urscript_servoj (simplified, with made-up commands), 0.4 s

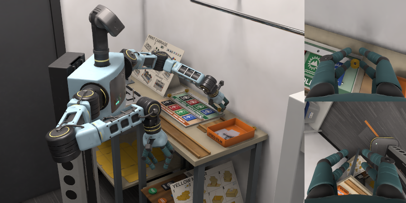R joints 89 88 -78 137 90 -91 -131, 364 -299 191, 17 0 -98, -98 0 -17, 30, tips 19 -23 131, 19 23 131, -19 23 131, -19 -23 131. L joints 47 68 -62 95 -144 79 4, 517 498 41, 28 53 -80, 88 -47 0, 16, tips 19 16 131, 19 -16 131, -19 -17 131, -19 17 131. Torso joints 734. Base. Camera 636 -1456 1018, -22 87 -44, 97 24 -2
right: servoj([1.5571, 1.5380, -1.3669, 2.3929, 1.5765, -1.5852, -2.2907])
right: rq_move(186)
right: set_thumb([0.019, -0.023, 0.131])
right: set_index([0.019, 0.023, 0.131])
right: set_middle([-0.019, 0.023, 0.131])
right: set_ring([-0.019, -0.023, 0.131])
left: servoj([0.8196, 1.1813, -1.0789, 1.6534, -2.5135, 1.3857, 0.0710])
left: rq_move(219)
left: set_thumb([0.019, 0.016, 0.131])
left: set_index([0.019, -0.016, 0.131])
left: set_middle([-0.019, -0.017, 0.131])
left: set_ring([-0.019, 0.017, 0.131])
set_torso([0.734])
set_base([0.000, 0.000, 0.0000])

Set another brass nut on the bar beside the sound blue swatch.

right: servoj([1.5575, 1.5367, -1.3666, 2.3911, 1.5778, -1.5855, -2.2910])
right: set_index([0.019, 0.024, 0.131])
left: servoj([0.7775, 1.2978, -1.0931, 1.7346, -2.4845, 1.1641, -0.1209])
left: rq_move(218)
left: set_middle([-0.019, -0.002, 0.125])
left: set_ring([-0.019, 0.002, 0.126])
set_base([0.000, 0.000, 0.0002])
